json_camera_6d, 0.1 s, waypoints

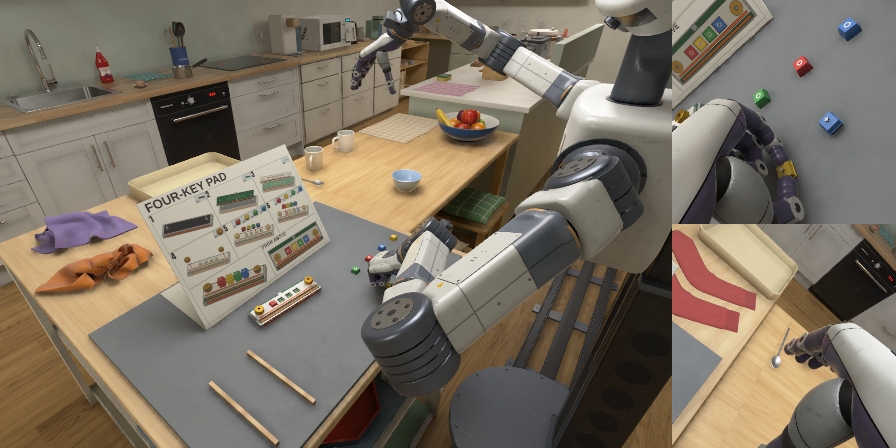R 100 -369 1025, 3 85 53, -83 -28 48, 96, tips 15 -12 123, 21 106 124, 4 106 125, -13 107 122, -28 104 102. L 126 157 923, 3 85 53, 78 31 -54, 3, tips 18 -33 107, 19 -58 108, 6 -44 68, -9 -40 60, -21 -40 55. Base. Camera 633, -3 -85 -53
{"right": {"position": [0.100, -0.369, 1.025], "rotation": [-0.558, 0.452, -0.696, -0.830, -0.276, 0.485], "gripper": 0.096, "thumb": [0.015, -0.012, 0.123], "index": [0.021, 0.106, 0.124], "middle": [0.004, 0.106, 0.125], "ring": [-0.013, 0.107, 0.122], "little": [-0.028, 0.104, 0.102]}, "left": {"position": [0.126, 0.157, 0.923], "rotation": [0.627, -0.428, 0.651, 0.779, 0.314, -0.543], "gripper": 0.003, "thumb": [0.018, -0.033, 0.107], "index": [0.019, -0.058, 0.108], "middle": [0.006, -0.044, 0.068], "ring": [-0.009, -0.040, 0.060], "little": [-0.021, -0.040, 0.055]}, "base": [0.000, 0.000, 0.000]}

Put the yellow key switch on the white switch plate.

{"right": {"position": [0.099, -0.369, 1.025], "rotation": [-0.558, 0.452, -0.696, -0.830, -0.276, 0.485], "gripper": 0.096, "thumb": [0.015, -0.012, 0.123], "index": [0.021, 0.106, 0.124], "middle": [0.004, 0.106, 0.125], "ring": [-0.013, 0.107, 0.122], "little": [-0.028, 0.104, 0.102]}, "left": {"position": [0.112, 0.132, 0.904], "rotation": [0.627, -0.428, 0.651, 0.779, 0.313, -0.544], "gripper": 0.000, "thumb": [0.018, -0.036, 0.105], "index": [0.019, -0.055, 0.106], "middle": [0.006, -0.045, 0.067], "ring": [-0.010, -0.041, 0.059], "little": [-0.021, -0.040, 0.055]}, "base": [0.000, 0.000, 0.000]}
